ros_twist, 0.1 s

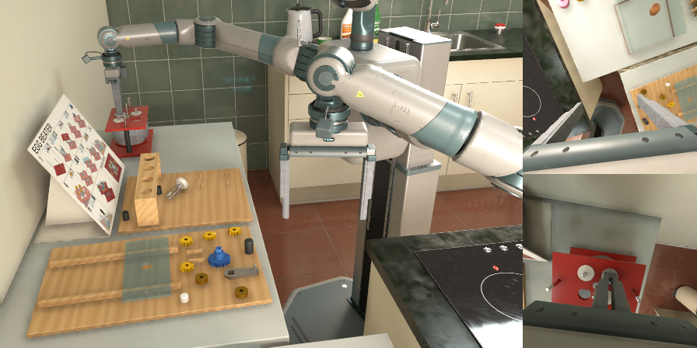R 648 -627 128, 0 0 -100, -22 -97 0, 7. L 413 474 264, 0 0 -100, 91 -42 0, 128. Base. Camera 807 1164 743, -33 -83 -46, -93 37 -1

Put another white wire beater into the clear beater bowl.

right_twist: {linear: {x: 0.000, y: 0.000, z: 0.000}, angular: {x: 0.00, y: 0.00, z: 0.00}}
right_gripper: {position: 0.024}
left_twist: {linear: {x: 0.000, y: 0.000, z: 0.000}, angular: {x: 0.00, y: 0.00, z: 0.00}}
left_gripper: {position: 0.128}
cmd_vel: {linear: {x: 0.000, y: 0.000}, angular: {z: 0.00}}
